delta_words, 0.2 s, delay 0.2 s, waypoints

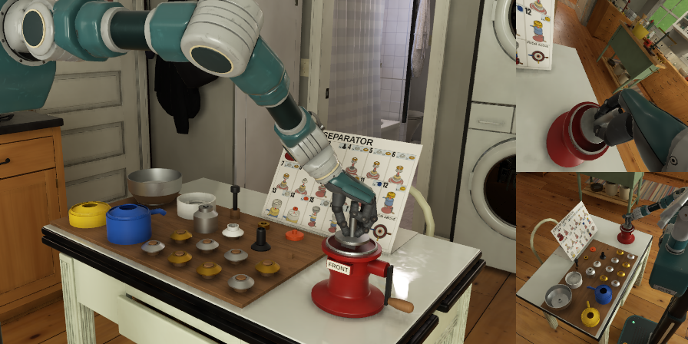R 202 397 985, 4 100 3, 100 -4 8, 8, tips 15 34 124, 24 58 126, 6 56 124, -10 43 56, -22 41 51. Camera 1329, 0 27 96, 100 -2 0

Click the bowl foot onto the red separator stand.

R right 1 up 3 away 1 tipnear 1 close 8t501509498i499494498m500498499r500500500l501500501
